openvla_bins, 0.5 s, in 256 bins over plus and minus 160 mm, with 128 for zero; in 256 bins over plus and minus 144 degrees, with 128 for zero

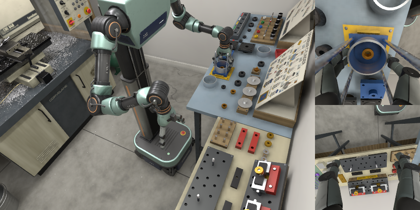R 62 118 922, 26 68 69, 56 -68 46, 126, tips 0 -75 146, 12 74 147, -12 74 147. L 439 -269 1456, 14 65 74, -86 -29 41, 81, tips 0 50 146, 12 -47 146, -12 -48 146. Base. Camera 1866, -15 -66 -74

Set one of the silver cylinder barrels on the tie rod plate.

128 128 128 128 128 128 255 128 128 128 128 128 128 128 128 128 128 127 128 128 128 128 174 128 145 129 128 115 129 128 115 128 128 128 128
